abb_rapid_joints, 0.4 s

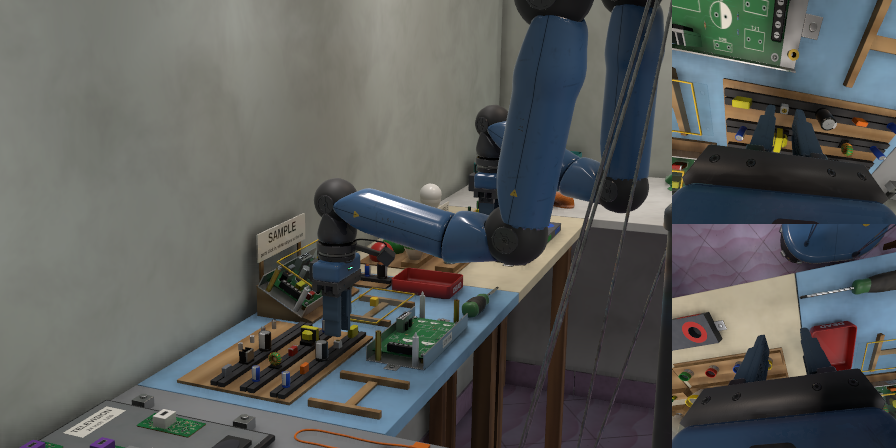R joints 17 -6 119 0 -113 -23, 370 -305 122, 0 0 -100, -9 100 0, 45. L joints 0 1 99 0 -100 5, 442 214 54, 0 0 -100, -8 100 0, 26. Torso joints 758. Base. Camera -392 1637 650, 49 -84 -24, -86 -50 -1
T_ROB_R: MoveAbsJ [17.3,-6.4,119.1,0.2,-112.7,-22.6], vmax, fine, tool0;
T_ROB_R: g_MoveTo 45.3;
T_ROB_L: MoveAbsJ [-0.3,1.0,98.7,-0.1,-99.9,4.8], vmax, fine, tool0;
T_ROB_L: g_MoveTo 26.4;
Set_torso [758.2];
Set_base [0.0,0.0,0.0];

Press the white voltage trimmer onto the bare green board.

T_ROB_R: MoveAbsJ [17.3,-6.1,119.7,0.2,-113.7,-22.5], vmax, fine, tool0;
T_ROB_L: MoveAbsJ [-0.3,1.1,99.6,-0.1,-100.9,4.8], vmax, fine, tool0;
Set_torso [749.7];
Set_base [0.0,0.1,0.0];
